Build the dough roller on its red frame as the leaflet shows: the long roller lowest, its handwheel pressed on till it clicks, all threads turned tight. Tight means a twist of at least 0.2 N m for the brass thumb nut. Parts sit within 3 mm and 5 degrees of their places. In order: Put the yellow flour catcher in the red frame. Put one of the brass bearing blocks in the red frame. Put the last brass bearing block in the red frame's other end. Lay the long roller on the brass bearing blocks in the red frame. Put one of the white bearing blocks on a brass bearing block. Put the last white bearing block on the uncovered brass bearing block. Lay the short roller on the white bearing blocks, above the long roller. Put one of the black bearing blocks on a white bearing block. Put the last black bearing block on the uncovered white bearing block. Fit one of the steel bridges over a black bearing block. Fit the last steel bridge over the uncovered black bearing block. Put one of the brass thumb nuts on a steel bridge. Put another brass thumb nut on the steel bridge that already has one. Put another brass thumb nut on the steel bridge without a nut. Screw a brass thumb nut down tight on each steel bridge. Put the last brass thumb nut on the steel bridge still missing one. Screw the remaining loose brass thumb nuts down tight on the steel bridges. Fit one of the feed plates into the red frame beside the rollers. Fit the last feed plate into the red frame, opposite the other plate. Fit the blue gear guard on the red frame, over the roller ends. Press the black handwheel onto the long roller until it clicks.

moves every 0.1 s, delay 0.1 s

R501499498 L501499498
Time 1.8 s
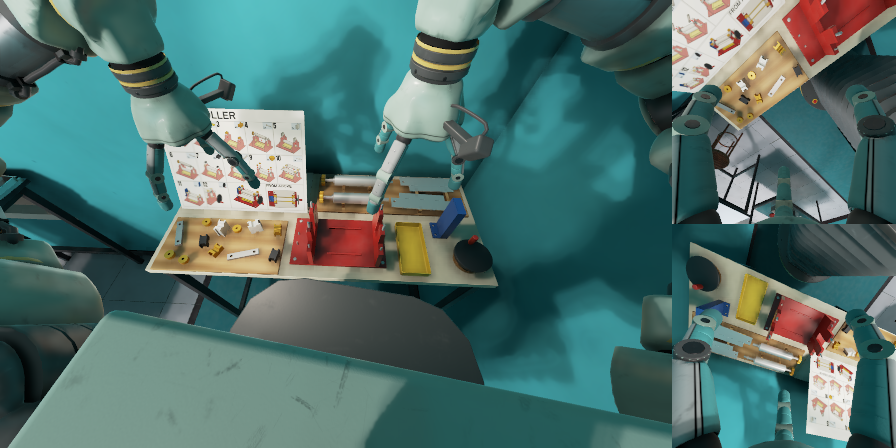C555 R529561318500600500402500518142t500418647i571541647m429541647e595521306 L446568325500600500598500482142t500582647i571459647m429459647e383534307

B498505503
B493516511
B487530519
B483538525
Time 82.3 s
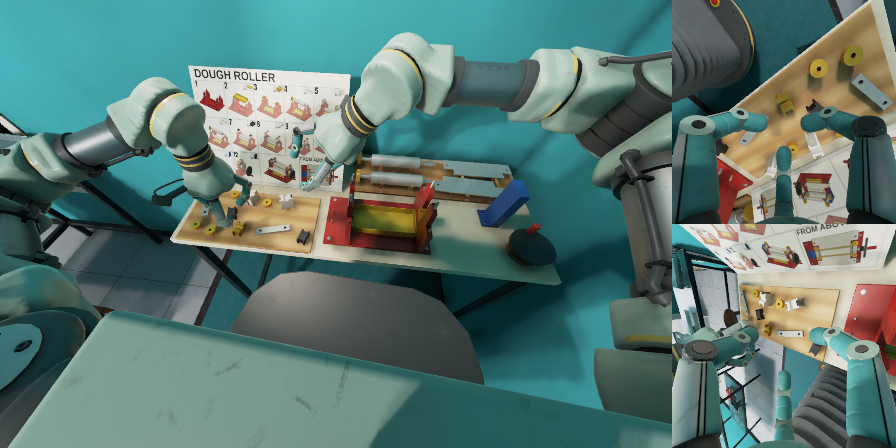C555 R491578342443581516563556446066t500459647i535521647m465521647e591530310 L440604331499600500403499523041t500528633i524486633m475486633e379559302

R582491515490513489500 L500508498
R583492515490513489500
R583491515490513489500 L501500499
R583491515490513489500
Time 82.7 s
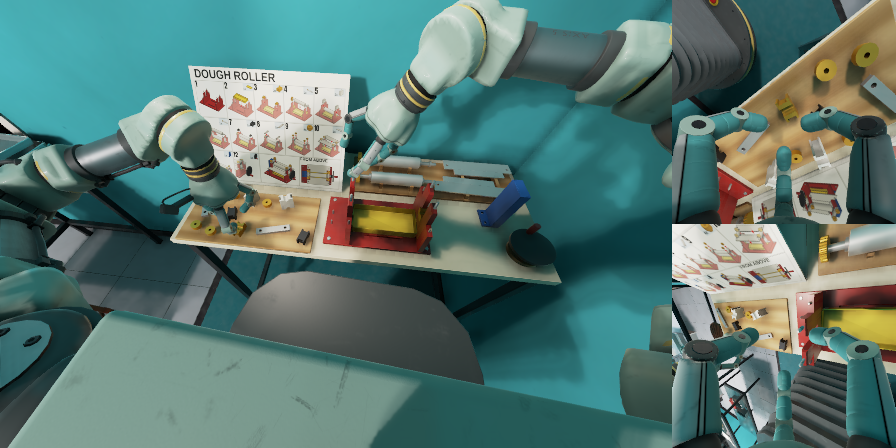C555 R517575347455588514560542432066t500459647i535521647m465521647e604525302 L440608331500600500403500524041t500528633i524486633m475486633e378561301

R582491515490513489500e518483480
R582492515491514489500e514482482
R582492516492514489500
R582492516494514488500
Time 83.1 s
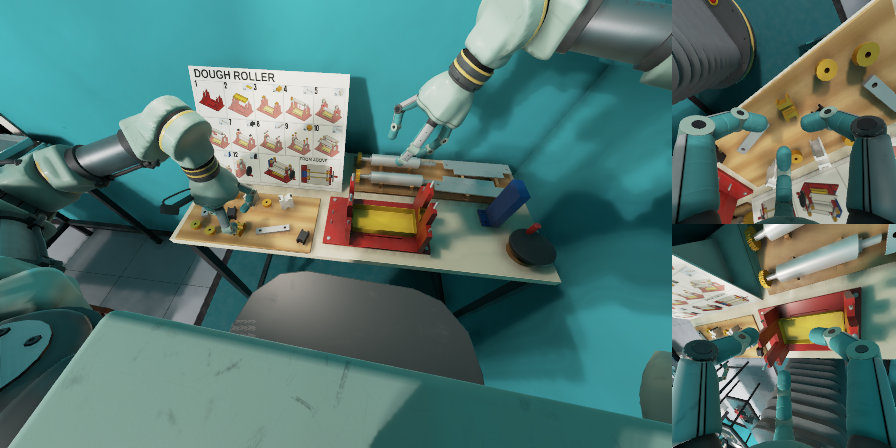C555 R543573352467594509554527420066t500459647i535521647m465521647e611519295 L440608331500600500403500524041t500528633i524486633m475486633e378561301

R582492515494514488500
R582492515495515488500
R583492515495515488500
R581492515495515488500
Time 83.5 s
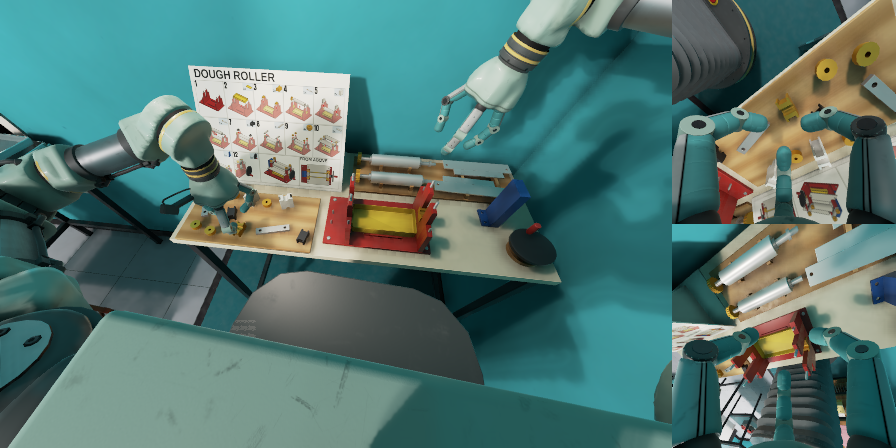C555 R569571358479598507543515411066t500459647i535521647m465521647e614515291 L440608331500600500403500524041t500528633i524486633m475486633e378561301

R577492514495514488500
R570493513495512489500
R559494511496510491500
R547495508497508492500
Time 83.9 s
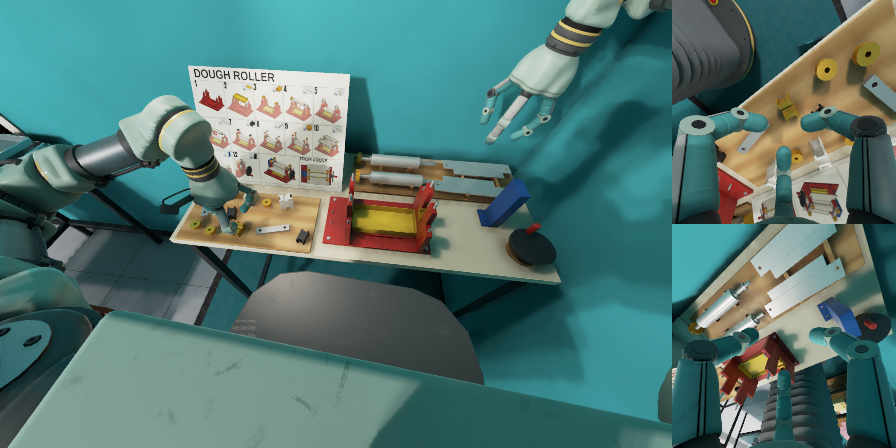C555 R593569362492600503530506405066t500459647i535521647m465521647e612513291 L440608331500600500403500524041t500528633i524486633m475486633e378561301

R532496505498506494500
R521497502499504496500
R511498501
hold
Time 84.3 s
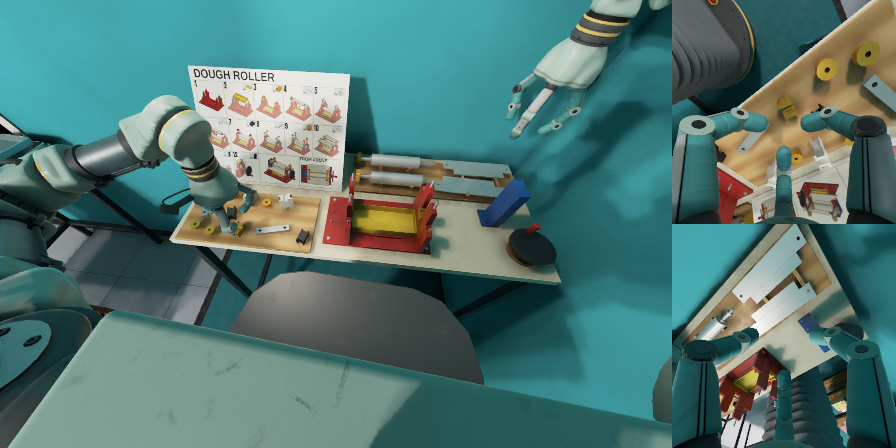C555 R606568365499600501523501403066t500459647i535521647m465521647e609513293 L440608331500600500403500524041t500528633i524486633m475486633e378561301

hold
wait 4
R499499498 L499499499
hold
hold
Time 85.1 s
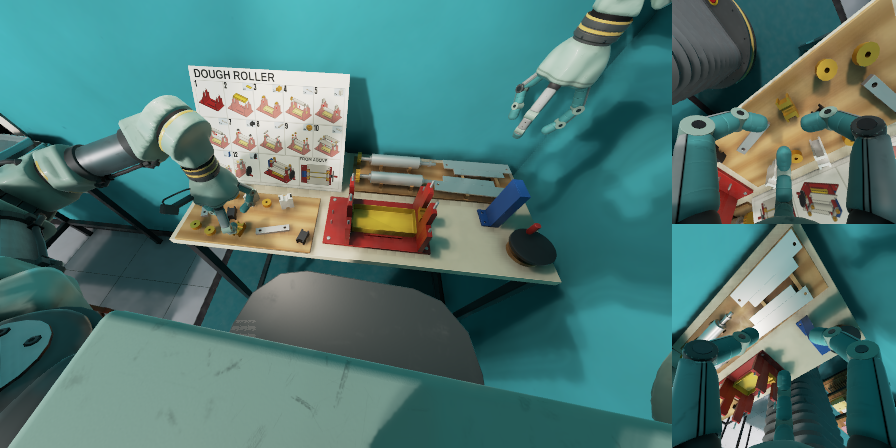C555 R607568365500600501523501403066t500459647i535521647m465521647e608513294 L440608331500600500403500524041t500528633i524486633m475486633e378561301

hold
hold
L500509499
L500519498
L500529498
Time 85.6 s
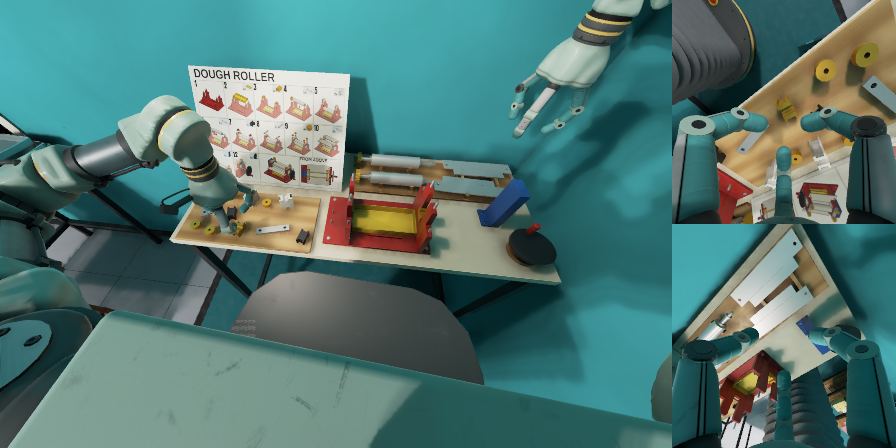C555 R607568365500600501523501403066t500459647i535521647m465521647e608513294 L440609331500600500403500524041t500528633i524486633m475486633e378561301

L500531498
L500526498
L500519499
L501511499
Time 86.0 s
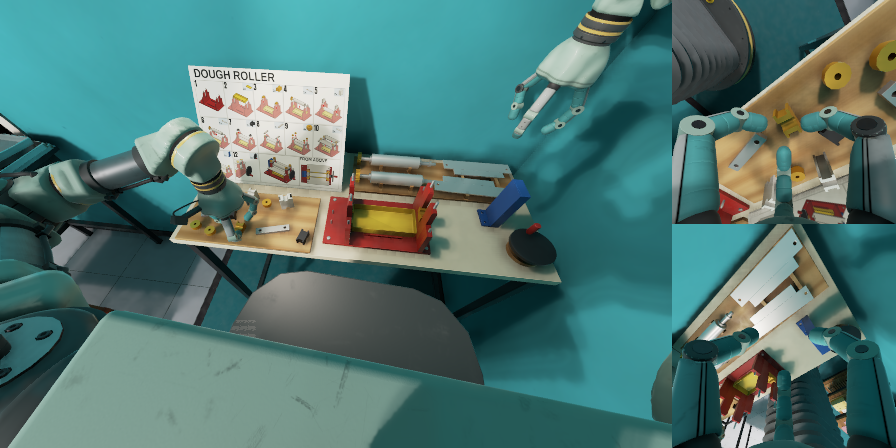C555 R607568365500600501523501403066t500459647i535521647m465521647e608513294 L440618331500600500403500524041t500528633i524486633m475486633e377565299

hold
hold
L500499499t500495500i496502500m504502500
Li495503500m504503500
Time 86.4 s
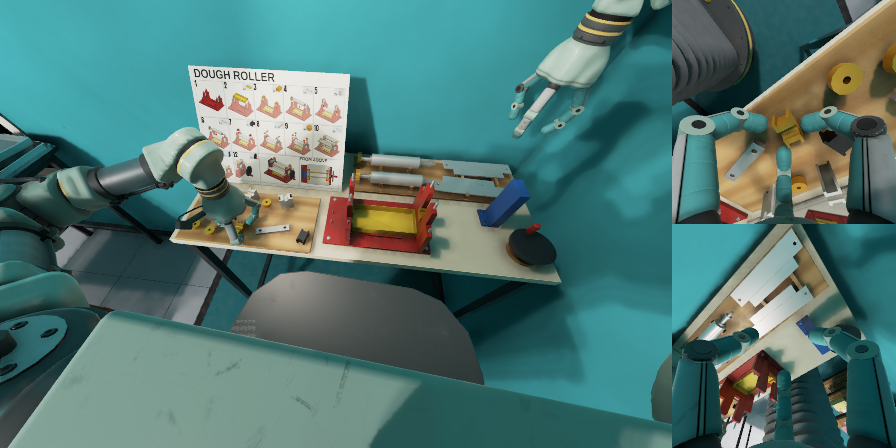C555 R607568365500600501523501403066t500459647i535521647m465521647e608513294 L440621331500600500403500524041t500528633i524486633m475486633e378567299

Lt500495500m504503500
Lt500497500i495503500m504503500
Lt500497500i495503500m505502500
Lt500497500i495503500m505502500
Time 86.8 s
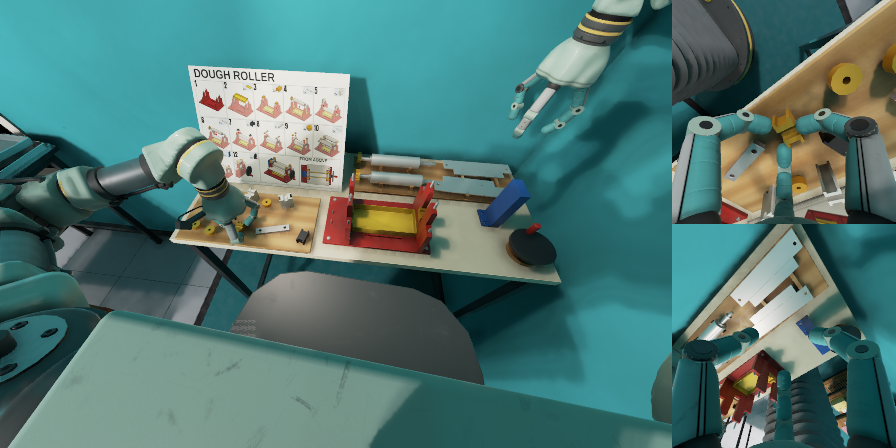C555 R607568365500600501523501403066t500459647i535521647m465521647e608513294 L440621331500600500403500524029t500523633i519489633m480489633e377567299

Lt500501500i499501499m501501499
Lt500499498i497503497m502503497
Lt500498498m502503497
R500499498 Lt500496498i497503498m503503498
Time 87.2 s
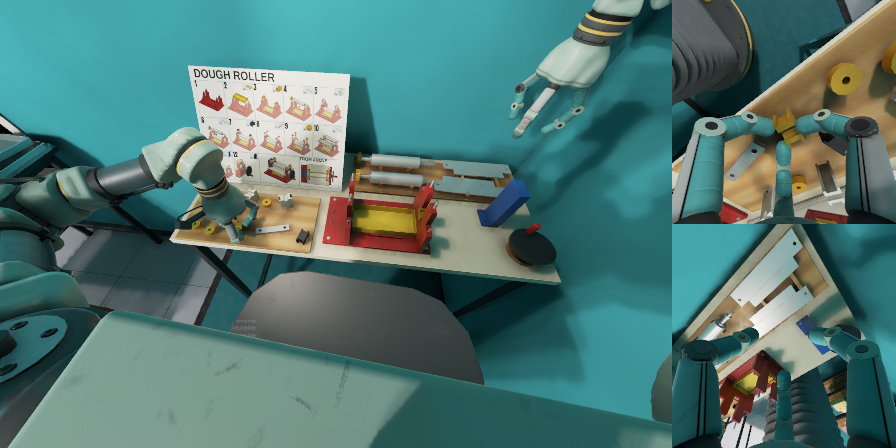C555 R607568365500600501523501403066t500459647i535521647m465521647e608513294 L440621331500600500403500524024t500522632i516490632m483490632e377567299

Li496503497m505503498
Lt500495498i495504497
R500499498 Lt500494498i494504497m505504498
Lt500494497m505504497
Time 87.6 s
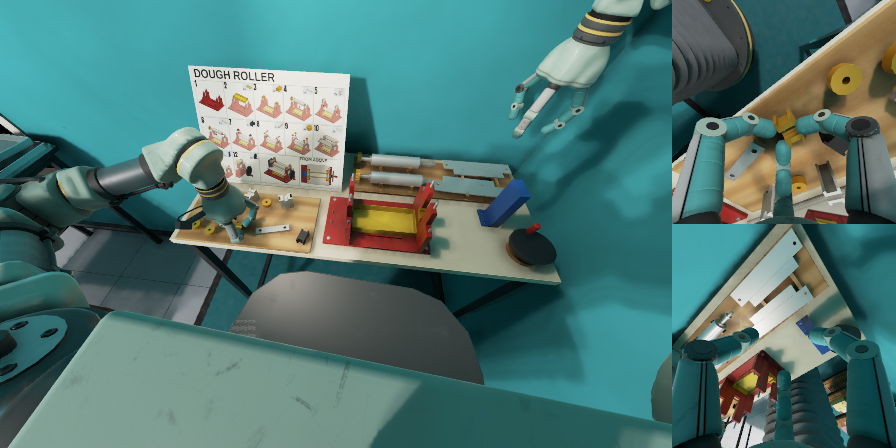C555 R607568365500600501523501403066t500459647i535521647m465521647e608513294 L440621331500600500403500524022t500522632i514491631m485490631e377567299

Lt500495498i500503500m503503498
L501493499500501500500
L502482499m503504498
L508474500500509500500
